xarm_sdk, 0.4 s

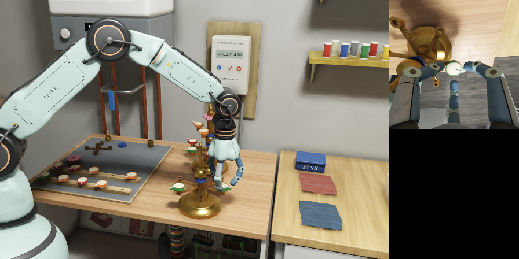R 265 -505 113, 1 0 -100, -58 -82 0, 44, tips 0 -30 146, 26 15 147, -26 15 147. Base. Camera -695 -660 676, 90 23 -38, 25 -97 0
arm.set_servo_cartesian([264.8, -504.6, 113.0, -179.7, -0.3, -35.1])
arm.set_gripper_position(262)
arm.move_thumb(0.0, -30.0, 146.4)
arm.move_index(26.0, 15.2, 146.6)
arm.move_middle(-25.6, 14.6, 146.7)
base.move(0.0, 0.0, 0.0)

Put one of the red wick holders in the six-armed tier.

arm.set_servo_cartesian([194.7, -506.6, 161.5, -179.8, -0.4, -29.8])
arm.set_gripper_position(264)
arm.move_thumb(0.0, -30.2, 146.3)
arm.move_index(26.4, 15.3, 146.6)
arm.move_middle(-25.7, 15.2, 146.8)
base.move(-0.1, 0.0, 0.0)
